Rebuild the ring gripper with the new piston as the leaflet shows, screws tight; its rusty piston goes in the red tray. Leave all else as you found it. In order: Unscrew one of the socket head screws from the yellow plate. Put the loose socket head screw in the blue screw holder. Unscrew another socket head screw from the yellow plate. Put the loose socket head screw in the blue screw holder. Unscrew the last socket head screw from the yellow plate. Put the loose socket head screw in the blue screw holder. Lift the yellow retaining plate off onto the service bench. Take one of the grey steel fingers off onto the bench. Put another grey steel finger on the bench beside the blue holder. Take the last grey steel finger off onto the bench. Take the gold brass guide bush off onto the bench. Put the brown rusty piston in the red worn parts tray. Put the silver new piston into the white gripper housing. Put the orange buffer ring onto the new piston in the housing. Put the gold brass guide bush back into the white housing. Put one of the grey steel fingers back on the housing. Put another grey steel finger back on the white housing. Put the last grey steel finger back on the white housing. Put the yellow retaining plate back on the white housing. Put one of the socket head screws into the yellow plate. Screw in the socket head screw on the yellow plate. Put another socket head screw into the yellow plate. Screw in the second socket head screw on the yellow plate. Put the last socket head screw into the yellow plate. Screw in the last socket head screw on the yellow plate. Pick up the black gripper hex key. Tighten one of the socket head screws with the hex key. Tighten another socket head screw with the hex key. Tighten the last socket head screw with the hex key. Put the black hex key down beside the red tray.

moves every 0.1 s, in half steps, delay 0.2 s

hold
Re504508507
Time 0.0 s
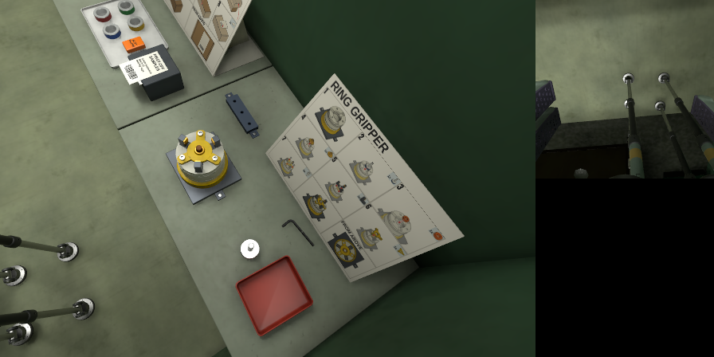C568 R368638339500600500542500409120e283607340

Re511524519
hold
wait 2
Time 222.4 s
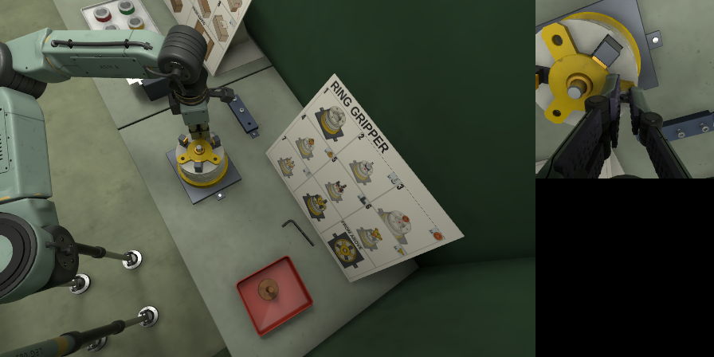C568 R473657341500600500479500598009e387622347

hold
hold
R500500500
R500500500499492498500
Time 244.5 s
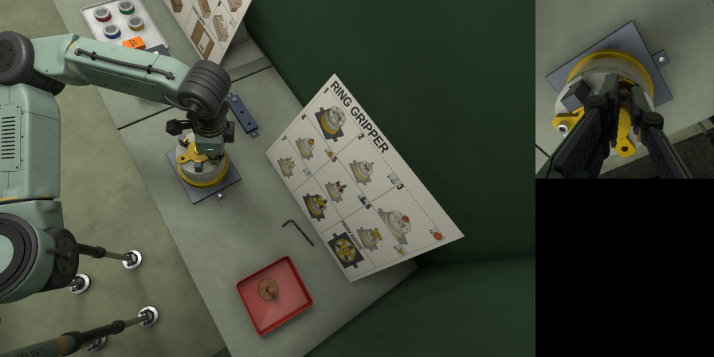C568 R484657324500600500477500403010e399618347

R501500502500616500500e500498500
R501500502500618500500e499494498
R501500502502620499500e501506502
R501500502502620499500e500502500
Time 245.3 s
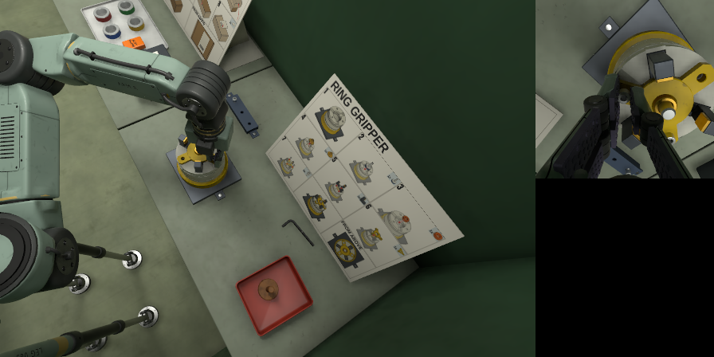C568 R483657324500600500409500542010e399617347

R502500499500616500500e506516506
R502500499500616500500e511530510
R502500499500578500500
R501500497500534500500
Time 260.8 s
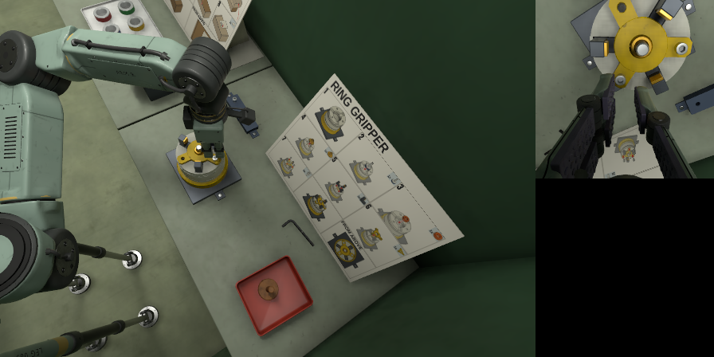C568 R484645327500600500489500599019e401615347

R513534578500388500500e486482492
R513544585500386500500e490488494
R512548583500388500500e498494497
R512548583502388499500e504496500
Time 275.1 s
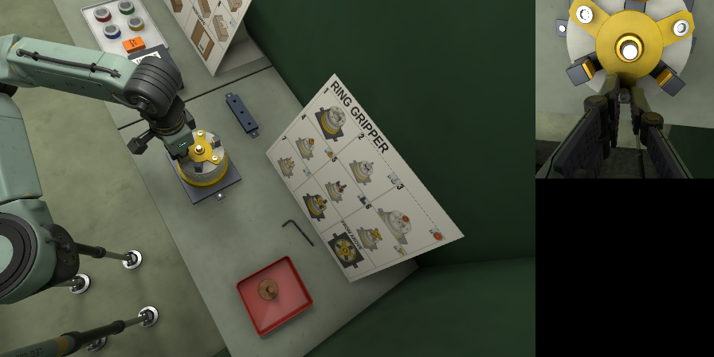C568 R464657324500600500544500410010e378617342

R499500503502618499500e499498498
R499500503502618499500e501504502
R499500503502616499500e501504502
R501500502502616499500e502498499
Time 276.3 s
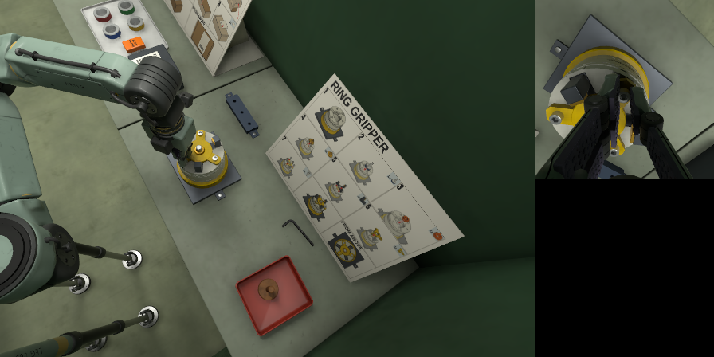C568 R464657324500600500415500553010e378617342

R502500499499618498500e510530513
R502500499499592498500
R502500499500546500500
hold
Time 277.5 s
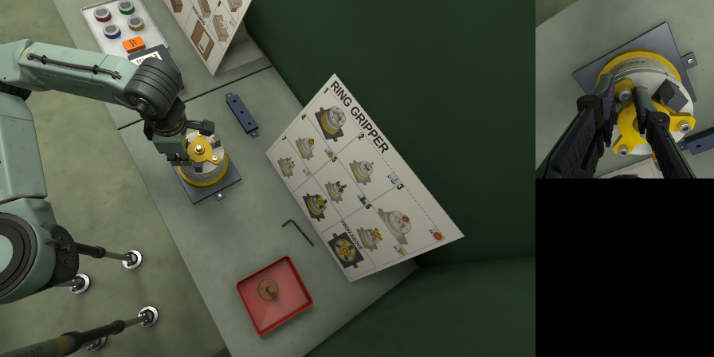C568 R464657324500600500494500600019e380623345

R498498501500390500500e483438471
R498500501498384501500e482438469
R501500502500386500500e489464481
R500500500500382500500e495484491
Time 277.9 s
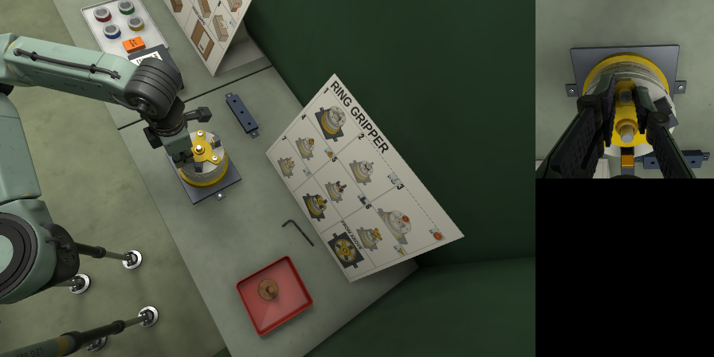C568 R464657324500600500434500575019e376610339

R500500500499384498500e495496496
R500500500500386500500e498502501
R500500500500384500500e501502502
R500500500500384500500e498494497
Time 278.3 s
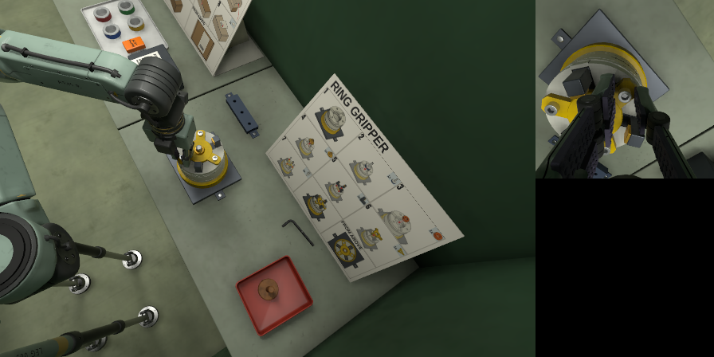C568 R464657324500600500400500498019e376609338

R500500500500386500500e499498498
R500500500500386500500e501504502
R500500500500382500500e503508505
R500500500500384500500e503500501
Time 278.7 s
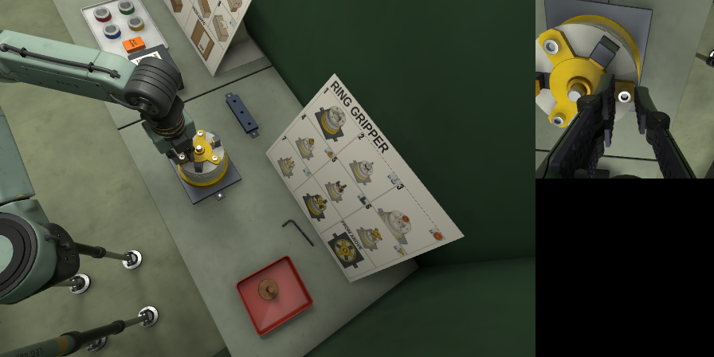C568 R464657324500600500436500423019e375608338

R500500500500384500500e501502502
R500500500500386500500e501504502
R500500500500386500500e499496498
R500500500500386500500e499496498
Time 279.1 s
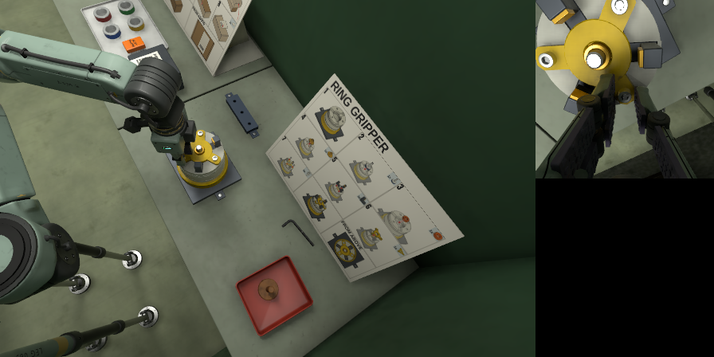C568 R464657324500600500518500402019e376609338

R500498500499386498500e501504502
R500500500499384498500e499500498
R500500500500384500500e498494497
R500500500498392501500e502504503
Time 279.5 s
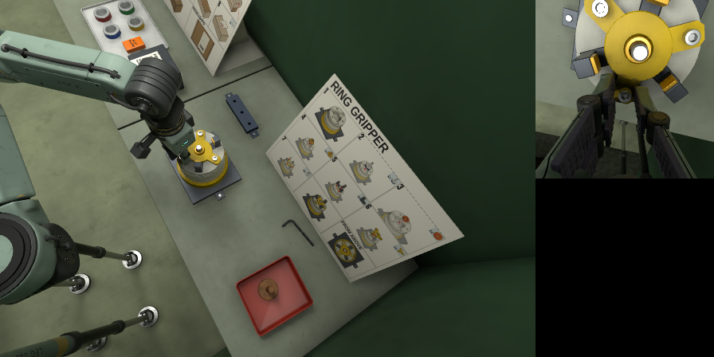C568 R464657324500600500586500449019e375608338

R500500500500432500500e504512507
R500500500500476500500
R500500500
hold
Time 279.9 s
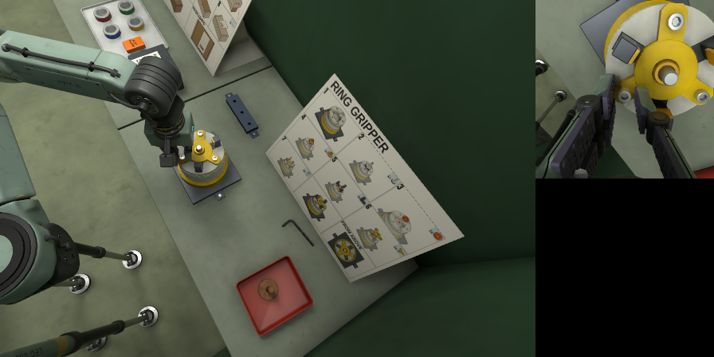C568 R464657324500600500600500509019e376609339

R500500500500500500481
hold
hold
hold
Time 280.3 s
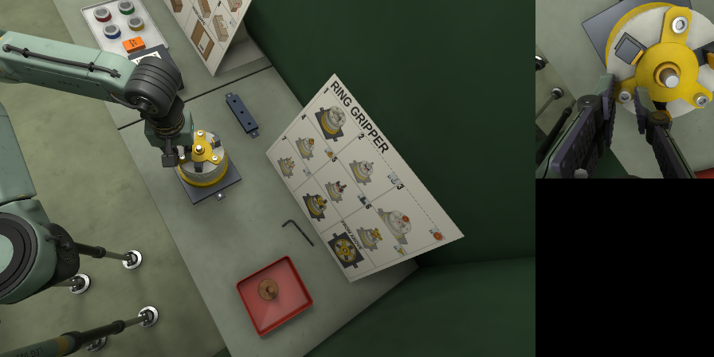C568 R464657324500600500600500510014e376609339

hold
hold
R500500500500508500500
R498500501500548500500
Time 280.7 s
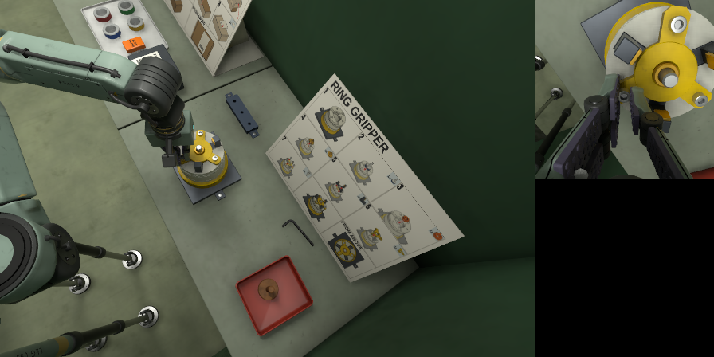C568 R464657324500600500600500509009e376609339

R498500501500592500500
R498500501500612500500e510536517
R498500501500616500500e503510505
R498500501500614500500e500500500
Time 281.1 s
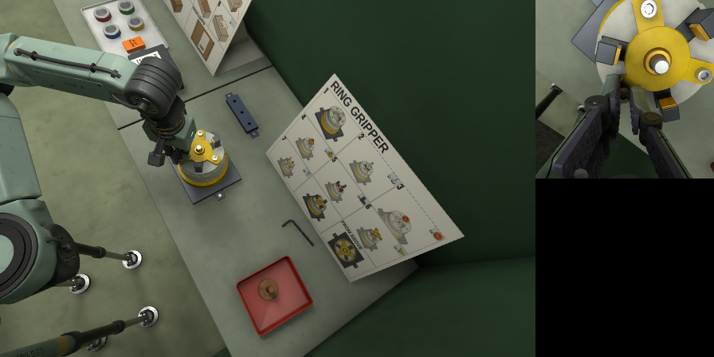C568 R464657324500600500589500454009e378617342

R498500501500616500500e498494497
R498500501502616499500e503504501
R498500501502616499500e501504502
R499500503500614500500e499496498
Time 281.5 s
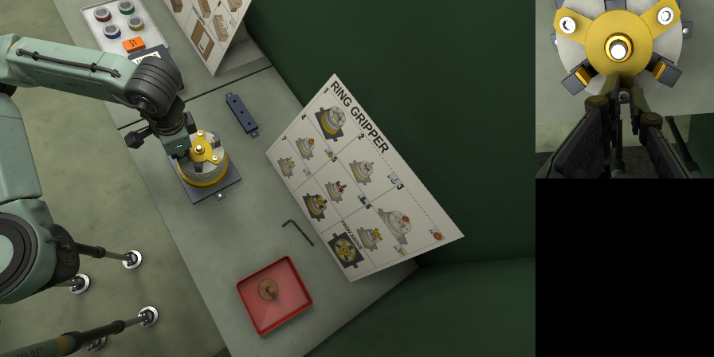C568 R464657324500600500523500403009e378617343

R501500502500614500500e499496498
R501502502502614499500e500500500
R501502502502614499500e498494497
R501502502502616499500e498494497
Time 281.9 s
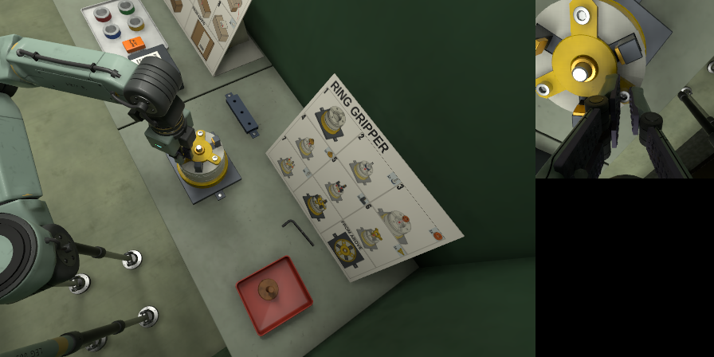C568 R464657324500600500442500419009e378617343

R501502502502618499500e500502500
R501502502500616500500e500498500
R503502501500616500500e499504503
R503502501500616500500e502506503
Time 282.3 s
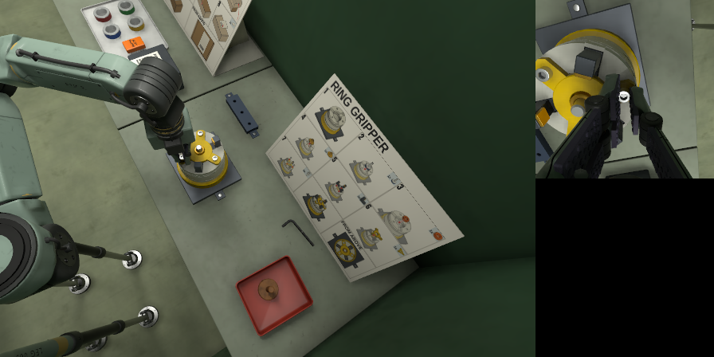C568 R464657324500600500400500492009e378617343

R503502501500616500500e497498499
R502502499499614498500e496496498
R502502499499616498500e498504501
R502502499500618500500e510528513
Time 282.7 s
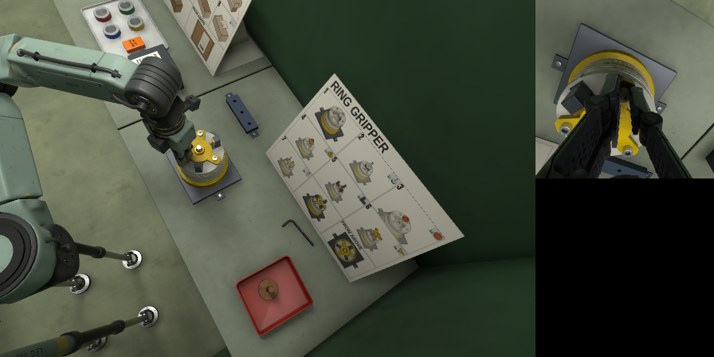C568 R464657324500600500428500570009e378617343

R502502499500610500500e508520509
R502502499499568498500e497500499
hold
R501502497500504500500
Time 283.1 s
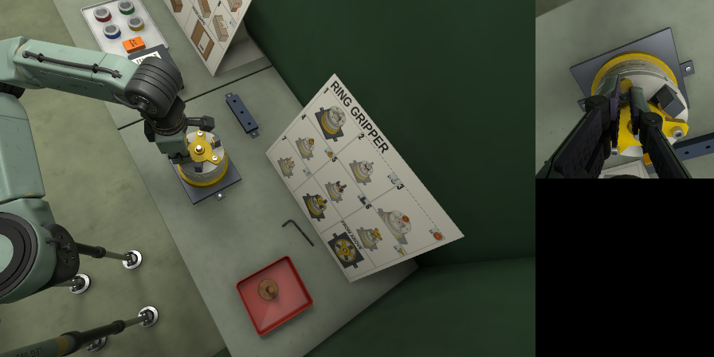C568 R464657324500600500493500600009e379619344

hold
R500500500
hold
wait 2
R500500500500500500510
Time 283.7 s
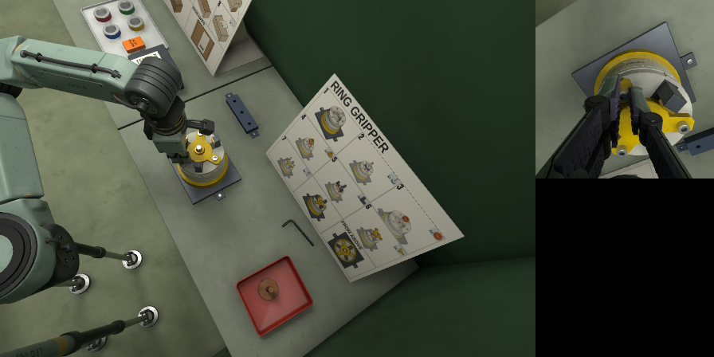C568 R464657324500600500495500600009e379619344

hold
hold
hold
R500500500500496500500
R500500500500460500500e492478491
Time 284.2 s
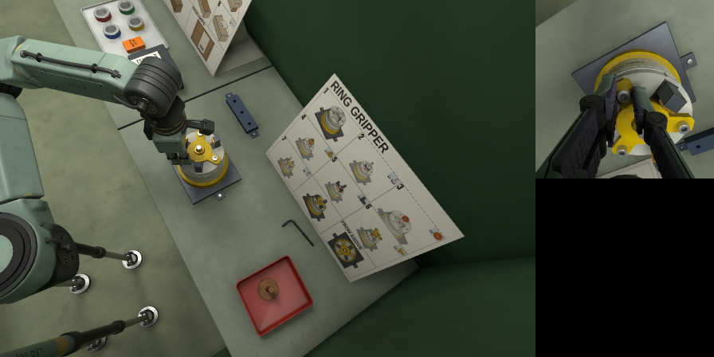C568 R464657324500600500495500600019e379619344

R501500497500416500500e485454479
R501500497500392500500e483440471
R500500500500386500500
R498500501499386498500e491484489
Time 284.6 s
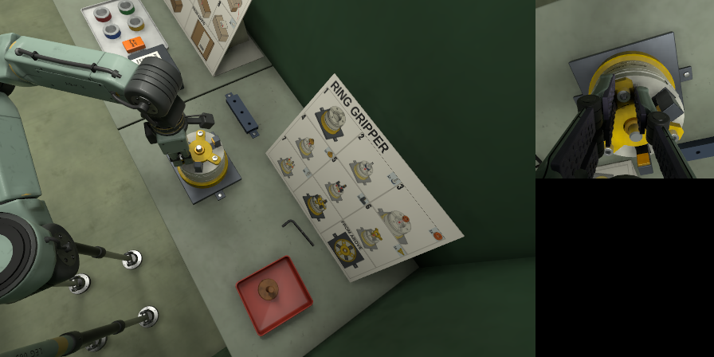C568 R464657324500600500455500589019e377611340

R500500500499386498500e498506501
R500500500500384500500e501510506
R500500500500382500500e501502502
R500500500500386500500e499496498
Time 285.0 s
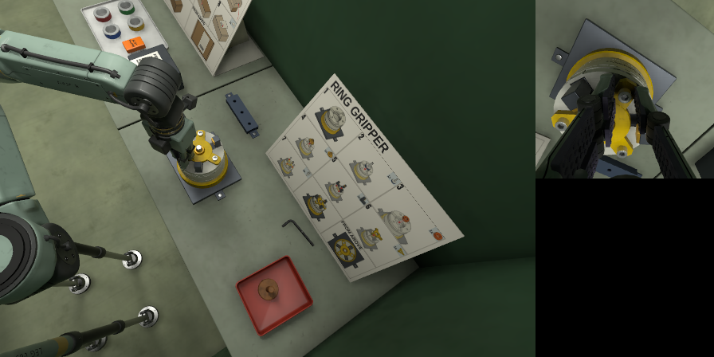C568 R464658324500600500403500524019e376609339

R500500500500384500500e500500500
R500500500500382500500e501504502
R500500500500386500500e499496498
R500500500500384500500e499496498
